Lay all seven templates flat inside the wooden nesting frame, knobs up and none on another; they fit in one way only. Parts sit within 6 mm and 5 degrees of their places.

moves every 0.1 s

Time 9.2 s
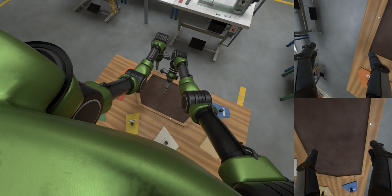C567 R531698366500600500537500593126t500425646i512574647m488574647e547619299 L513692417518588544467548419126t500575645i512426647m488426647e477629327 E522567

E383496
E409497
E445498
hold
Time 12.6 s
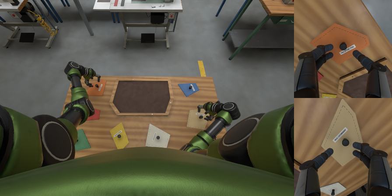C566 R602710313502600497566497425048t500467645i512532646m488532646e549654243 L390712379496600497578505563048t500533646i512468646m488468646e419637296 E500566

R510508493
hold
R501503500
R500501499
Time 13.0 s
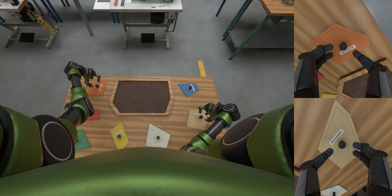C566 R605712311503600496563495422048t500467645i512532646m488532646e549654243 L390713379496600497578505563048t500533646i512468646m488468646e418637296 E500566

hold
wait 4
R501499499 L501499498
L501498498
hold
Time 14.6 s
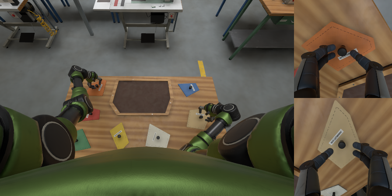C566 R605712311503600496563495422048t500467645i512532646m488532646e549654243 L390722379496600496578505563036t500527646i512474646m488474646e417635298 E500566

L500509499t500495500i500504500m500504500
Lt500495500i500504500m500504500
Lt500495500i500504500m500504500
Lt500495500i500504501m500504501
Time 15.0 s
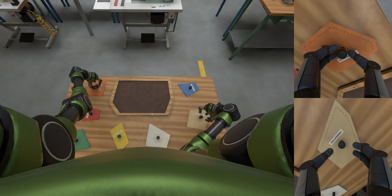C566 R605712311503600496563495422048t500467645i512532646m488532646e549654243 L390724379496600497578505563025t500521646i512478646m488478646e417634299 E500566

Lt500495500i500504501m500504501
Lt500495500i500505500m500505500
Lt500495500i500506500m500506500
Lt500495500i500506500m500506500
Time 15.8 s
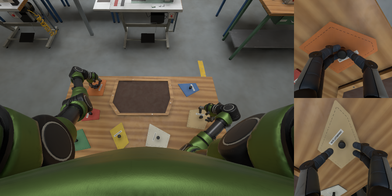C566 R605712311503600496563495422048t500467645i512532646m488532646e549654243 L390723379496600497578505563011t500515646i512486647m488488647e417634299 E500566

L500479499t500488496i500507497m500504498
L500472499t500489495i500508496m500506497
L500469499t500491496i500509496m500507497
L501472499
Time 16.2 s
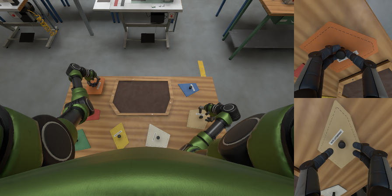C566 R605712311503600496563495422048t500467645i512532646m488532646e549654243 L390715379496600497578505563007t500511644i512486647m488488646e418637296 E500566

L501481499t500492497
hold
L501496499
L500498499
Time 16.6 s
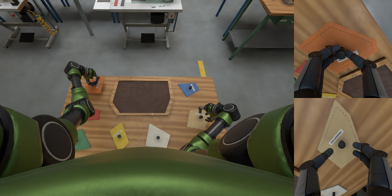C566 R605712311503600496563495422048t500467645i512532646m488532646e549654243 L390712379496600497578505563007t500511645i512486646m488488646e419638295 E500566

hold
hold
L502498499500505500500
L504497499500512500500
L508496499500524499500
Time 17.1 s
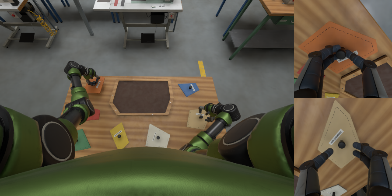C566 R605712311503600496563495422048t500467645i512532646m488532646e549654243 L391711379496600497582505556007t500511645i512486646m488488646e419637296 E500566

L511495499500535498500
L514494500500544498500
L516494500500549498500
L517495499501552499500
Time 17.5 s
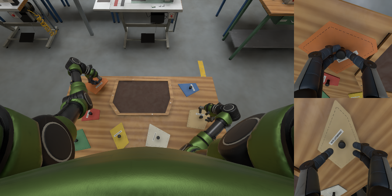C566 R605712311503600496563495422048t500467645i512532646m488532646e549654243 L395710379496600499600504509007t500511645i512486646m488488646e417632302 E500566

L518495499501553499500
L519496498501553500500
L519496498500553500500
L519498498500553500500
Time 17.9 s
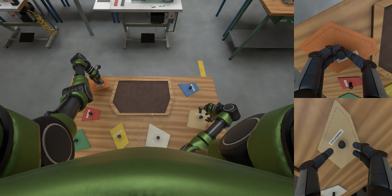C566 R605712311503600496563495422048t500467645i512532646m488532646e549654243 L401709379497600503586504449007t500511645i512486646m488488646e418626309 E500566

L518498499500553500500
L519499499500553501500
L519500498499553501500
L519500498499553501500
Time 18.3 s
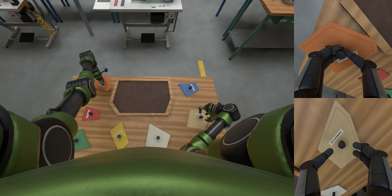C566 R605712311503600496563495422048t500467645i512532646m488532646e549654243 L407710379499600504540504408007t500511645i512486646m488488646e423622315 E500566

L519501497498554500500
L520502496498554500500
L521502494497553500500
L524501490498553501500
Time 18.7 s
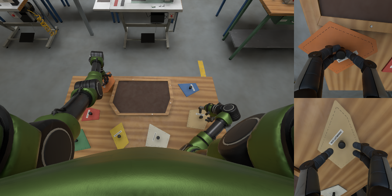C566 R604712311503600496563495422048t500467645i512532646m488532646e548654243 L414711378501600502478502402007t500511645i512486646m488488646e431625315 E500566

L526501484498553501500
L529500477498553501500
L531499472499553501500
L532498466499553500500
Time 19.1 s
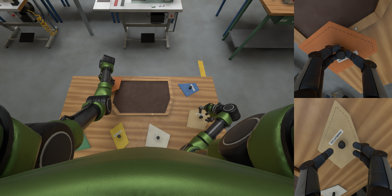C566 R604712311503600496563495422048t500467645i512532646m488532646e548654243 L424711371501600500425500433007t500511645i512486646m488488646e440638301 E500566

L533497462500553500500
L534495458500553500500
L534495456500554499500
L534495454500554498500
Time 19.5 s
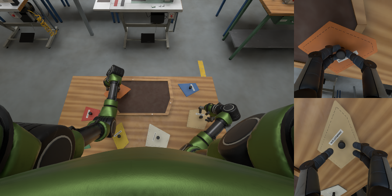C566 R604712311503600496563495422048t500467645i512532646m488532646e548654243 L434710360501600499402500482007t500511645i512486646m488488646e446650277 E500566

L533496453500553497500
L533499451500553495500
L531505453500550494500
L523516464500538494500
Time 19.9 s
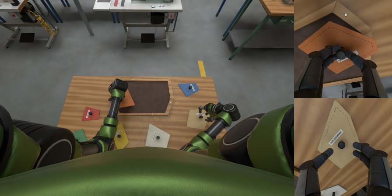C566 R604712311503600496563495422048t500467645i512532646m488532646e548654243 L446710343505600497413506549007t500511645i512486646m488488646e445654253 E500566

L514525478500523495500
L506524490
L502518496
L500509498
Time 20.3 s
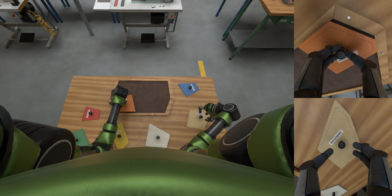C566 R604712312503600496563495422048t500467645i512532646m488532646e548654243 L449718339507600496421509560007t500511645i512486646m488488646e444654246 E500566

L500504499500500500500
hold
hold
L499499499
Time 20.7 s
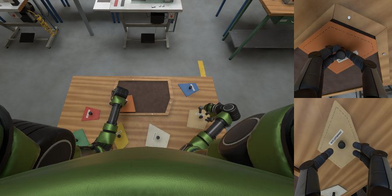C566 R604712311503600496563495422048t500467645i512532646m488532646e548654244 L449719339507600496421508560007t500511645i512486646m488488646e444654246 E500566

L499499499
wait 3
L499499499
hold
hold
L499502499499500500500
L499505500498500500500t500493498i500510497
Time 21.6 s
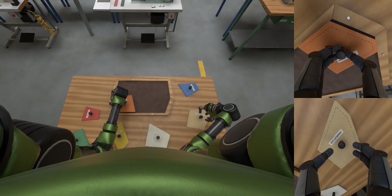C566 R604712311503600496563495422048t500467645i512532646m488532646e548654243 L449719339507600495421508560007t500511645i512486646m488488646e444654246 E500566

L499508500
L499510499
L499508498
L498505497
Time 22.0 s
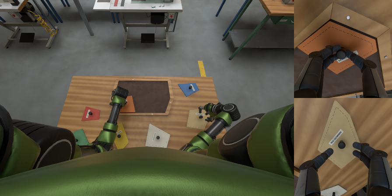C566 R604712311503600496563495422048t500467645i512532646m488532646e548654243 L448722339507600494421510560007t500512645i512486647m488488646e444654247 E500566

L497502497
L497501497
L498501497
L499502498
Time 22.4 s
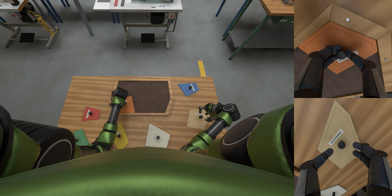C566 R604712311503600496563495422048t500467645i512532646m488532646e548654243 L448723338507600494421509560007t500512645i512486647m488488646e444654247 E500566

hold
hold
hold
R498508500t500504500i500496500m500496500 Lt500494498i500508497m500504499
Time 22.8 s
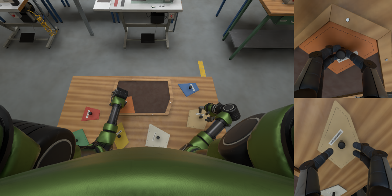C566 R604713311503600496563495422048t500467645i512532646m488532646e548654243 L448723338507600494421509560007t500512645i512486647m488488646e444654246 E500566

R496517501t500505500i500495500m500495500 Lt500498499i500503499m500501499
R496525501 L499499499t500501500i500499500m500499500
R497526501t500505500i500495500m500495500 Lt500502500i500498500m500498500
R498523500t500505500i500495500m500495500 Lt500504500i500497500m500497500
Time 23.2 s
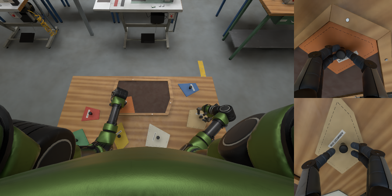C566 R603721312503600496563495422037t500473645i512526646m488526646e549654243 L448723338507600494421509560011t500513645i512484647m488486647e444654246 E500566

R499517499 Lt500505500i500496500m500496500
Rt500504500i500495500m500495500 L500497499t500515500i500488499m500487500
R500504499t500504500i500496500m500496500 L500493499t500520500i500484499m500482500
Rt500504500i500496500m500496500 L500483500t500515500i500487499m500486500
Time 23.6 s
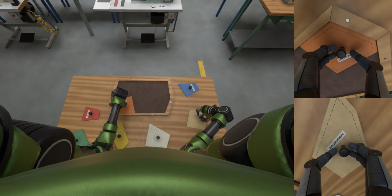C566 R603724312503600496563495422027t500478645i512521646m488521646e549654244 L448722338507600494421509560039t500529645i512472646m488473647e444654246 E500566

Rt500504500i500496500m500496500 L500473498i500493500
Rt500504500i500496500m500496500 L500467481501496502500
Rt500504500i500496500m500496500 L500469460503492504500
Rt500504500i500496500m500496500 L501477440503487505500
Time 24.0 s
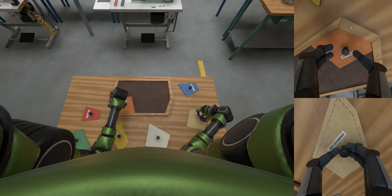C566 R603724312503600496563495422019t500482645i512518646m488517646e549654243 L448713333505600495418507557048t500533645i512468647m488468647e443654240 E500566

Rt500504500i500496500m500496500 L501485429503485504500
Rt500504500i500496500m500496500 L500492424502484503500
R499498499t500504500i500496500m500496500 L499496423501484502500
R499494500t500499500i500495500m500495500 L499499423500484501500
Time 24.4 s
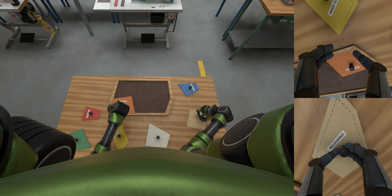C566 R603724312503600496563495422011t500485646i512514647m488514647e549654244 L448709306501600500408501540048t500533645i512468647m488468647e435650221 E500566

R500489500t500502499i500499499m500499499 L499500424500484499500
R500480500t500506497i500497498m500496498 L498502427499485498500
R500473499t500511496i500496498m500495498 L498504432499487497500
R499470499i500495498m500494497 L497506444498490497500
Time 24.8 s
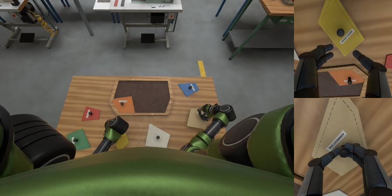C566 R603717312503600496563495422009t500487645i512513646m488513646e548654244 L448709283503600500403503524048t500533645i512468647m488468647e419641208 E500566

R499472499i500494498m500493497 L498508458498492497500
R500481500i500493498 L498509476
L500508490
L500506498
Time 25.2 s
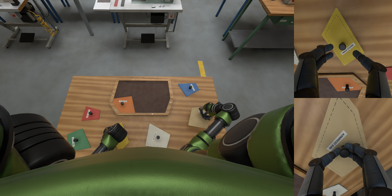C566 R603712312503600496563495422008t500487645i512512646m488513646e548654244 L448712275505600499402505519048t500533645i512468647m488468647e411637205 E500566

hold
L500501500
hold
hold
R492498503500499500500
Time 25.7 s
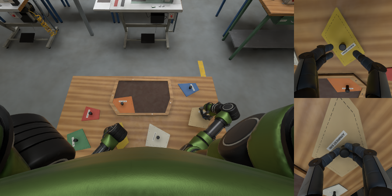C566 R603712312503600496563495422008t500487645i512512646m488513646e548654243 L448713275505600499402506519048t500533645i512468647m488468647e411637205 E500566

R483498508501498500500
R467497515501497501500
R452496521502496502500
R439495526502494502500
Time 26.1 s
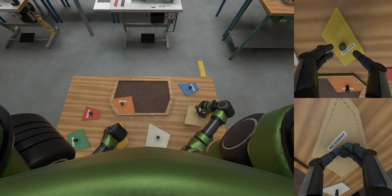C566 R597711316503600497565496424008t500487645i512512646m488513646e547654240 L448713275505600499402506519048t500533645i512468647m488468647e411637205 E500566

R431495529502493502500
R427495531501493502500
R426495531501493503500
R425496531501494503500
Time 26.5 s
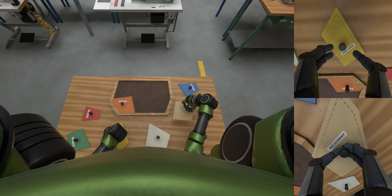C566 R571709327502600498571497430008t500487645i512512646m488513646e549653236 L448713275505600499402506519048t500533645i512468647m488468647e412637205 E500566

R425497531501494502500
R424499530500495501500
R424500530499496501500
R426503528497497500500
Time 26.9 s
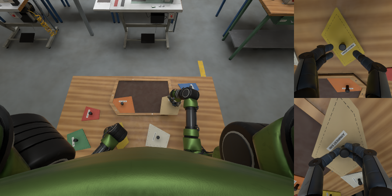C566 R545709337501600497575497434008t500487645i512512646m488513646e554654241 L448713275505600499402506519048t500533645i512468647m488468647e411637205 E500566

R432508526496498500500
R451517518
R472524510498499500500
R490523503
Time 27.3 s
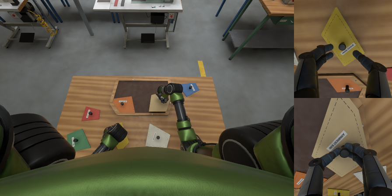C566 R528713343502600493577494436008t500487645i512512646m488513646e555654251 L448713275505600499402506519048t500533645i512468647m488468647e412637205 E500566

R498517501
hold
R500503499
hold
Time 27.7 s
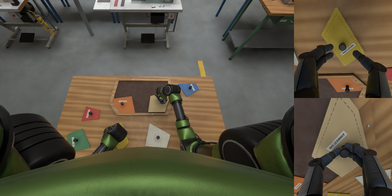C566 R526719344502600493577494436008t500487645i512512646m488513646e554654252 L448713275505600499402506519048t500533645i512468647m488468647e411637205 E500566

hold
R500502500501501501500
R501505501
R501508500501501501500
R501509500
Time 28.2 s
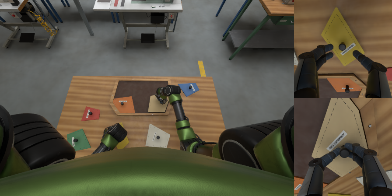C566 R526720344501600494576495436008t500487645i512512646m488513646e554654252 L448713275505600499402506519048t500533645i512468647m488468647e412637205 E500566

R501507499
R502505498
R503503497
R503502496
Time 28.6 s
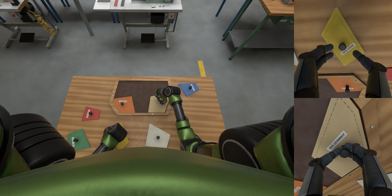C566 R527723344501600494576495435008t500487645i512512646m488513646e555654251 L448713275505600499402506519048t500533645i512468647m488468647e412637205 E500566

R502501497
R502501498
R501501499
hold
hold
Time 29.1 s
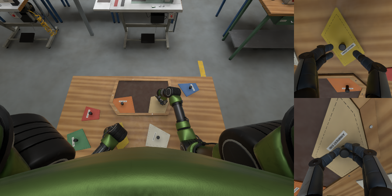C566 R527723343501600494576495435008t500487645i512512646m488512646e555654251 L448713275506600499402506519048t500533645i512468647m488468647e412637205 E500566

Rt500503499i500496499m500497499 L502508500t500495500i500505500m500505500
Rt500499500i500499500m500500501 L502516500
R501499500t500498500i500502500m500502500 L502524500i500505500m500505500
Rt500497500i500503500m500503500 L502526500t500496500i500505500m500505500
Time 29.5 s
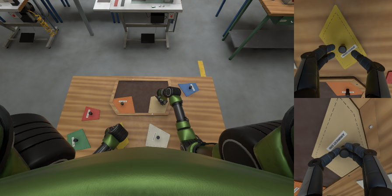C566 R527723343501600494576495435011t500485645i512513646m488514646e555654251 L448718275505600499402506519039t500529645i512473647m488473647e412638206 E500566

R500499500t500497500i500504500m500504499 L501523500t500496500i500505500m500505500
Rt500492500i500509500m500508500 L501517500t500496500i500505500m500505500
R500497499t500484500i500517500m500517500 L500510499t500496500i500505500m500505500
R500492499t500485500 Lt500496500i500505500m500505500
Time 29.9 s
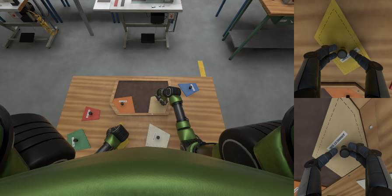C566 R527723343501600494576495435026t500478645i512521646m488522646e555654251 L449724275505600499402506519030t500525645i512478647m488478647e413639208 E500566

R500480499i500511500m500510500 Lt500496500i500505500m500505500
R503468501501501500500 Lt500496500i500505500m500505500
R521465511502508500500 Lt500496500i500505500m500505500
R543469523503517500500 Lt500496500i500505500m500505500
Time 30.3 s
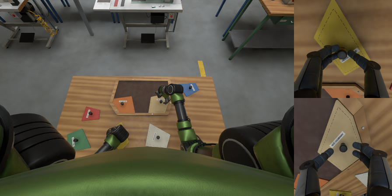C566 R530713345501600495573496432047t500468645i512532646m488531646e555654250 L449724275506600499402506519018t500519645i512484647m488484647e413639208 E500566

R562479533503525499500 Lt500496500i500505500m500505500
R571487538503529499500 Lt500496500i500505500m500505500
R574493539502530499500 Lt500496500i500505500m500505500
R576497539502530499500 L500498500t500499500i500501500m500501500
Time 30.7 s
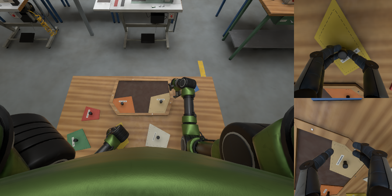C566 R553709358500600498547498412047t500467645i512532646m488531646e555654256 L448724275505600499402506519011t500517646i512488647m488488647e413639208 E500566

R576499539501529499500 L500494500t500496498i500503498m500503498
R576500538500528499500 L500489499t500493497i500505497m500506497
R574502537499527499500 L500481499t500491496i500507497m500507497
R570504534498525499500 L500474499i500506498
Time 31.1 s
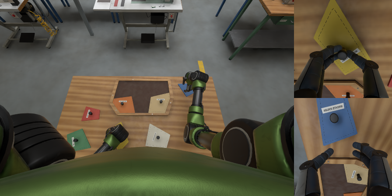C566 R576709370499600498520498402047t500467645i512532646m488531646e560652270 L448721275506600499402506519009t500515645i512489646m488489646e413639207 E500566

R559506528498521498500 L500470499m500507497
R545507521498516498500 L500472499
R526508511 L500481499
R510507504
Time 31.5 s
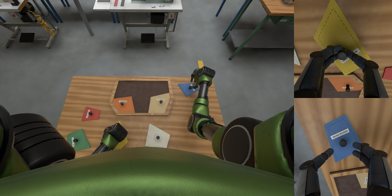C566 R593712378500600495499495400047t500467645i512532646m488531646e565648281 L448712275505600499402506519008t500515644i512489646m488489646e411637205 E500566

R501505500
R499502499
R499501499500500500500
R500500499
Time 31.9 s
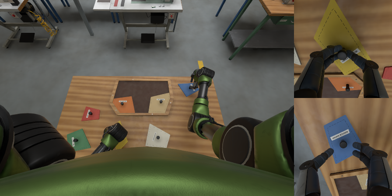C566 R593713378500600495499495400047t500467645i512532646m488531646e566648282 L448712275505600499402506519008t500515644i512489646m488489646e411637205 E500566

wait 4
R499499499
hold
R499499499
hold
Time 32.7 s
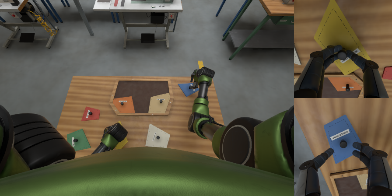C566 R593713378500600495499495400047t500467645i512532646m488531646e566648282 L448712275505600499402506519008t500515644i512489646m488489646e411637205 E500566

hold
L501499507501502501500
L502499517501504502500
L502498536502506503500
L502496553502509504500
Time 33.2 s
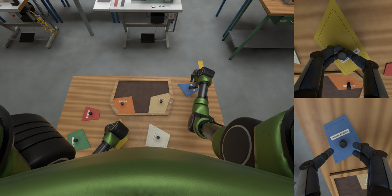C566 R593713378500600495499495400047t500467645i512532646m488531646e566648282 L449712278504600499402504522008t500515644i512489646m488489646e415640207 E500566

L501495568502511504500
L500495576502514504500
L499495580501515503500
L498495581501516502500
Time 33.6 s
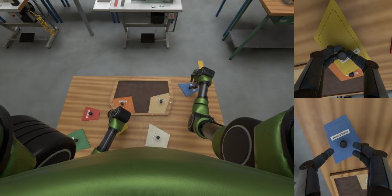C566 R592713378500600495499495400047t500467645i512532646m488531646e565648282 L449710304500600500407500536008t500515644i512489646m488489646e431649218 E500566

L497495581501516501500
L497495581501517501500
L497495581500517500500
L497496582500517500500
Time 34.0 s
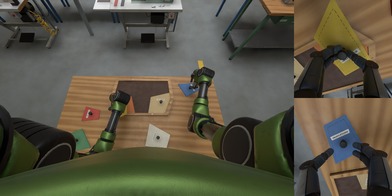C566 R592713378500600495499495400047t500467645i512532646m488531646e565648281 L448709328499600500414499551008t500515644i512489646m488489646e442654238 E500566

L496497582500517499500
L496498581500518498500
L495501579499518496500
L495506573498516495500
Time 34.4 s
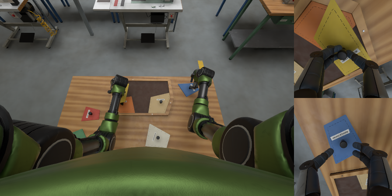C566 R592713378500600495499495400047t500467645i512532646m488531646e565648281 L446709359501600498428502570008t500515644i512489646m488489646e446653262 E500566

L496516552498511496500
L498524529499506497500
L500524510
L501517502
